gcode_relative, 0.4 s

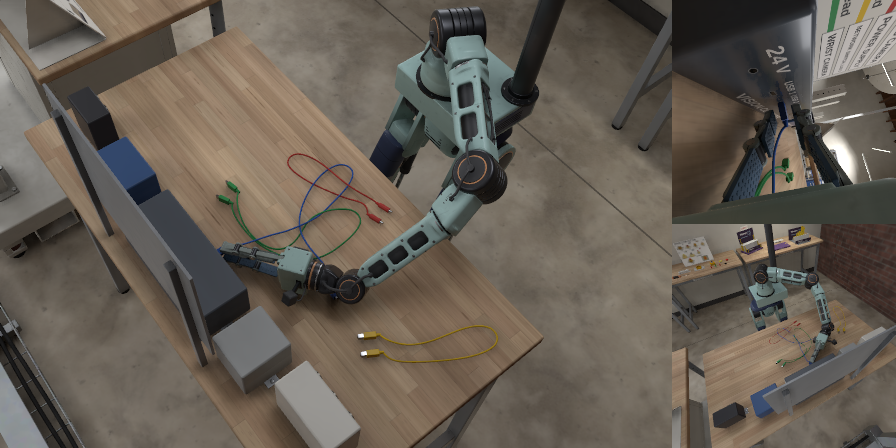R 678 34 53, 57 -82 -6, 3 -5 100, 26. Base. Camera 1011 785 1451, -34 -41 -85, -79 61 3

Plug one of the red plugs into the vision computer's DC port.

G91 G1 X-13.7 Y19.3 Z4.2 A0.0 B0.0 C0.0 S25.9
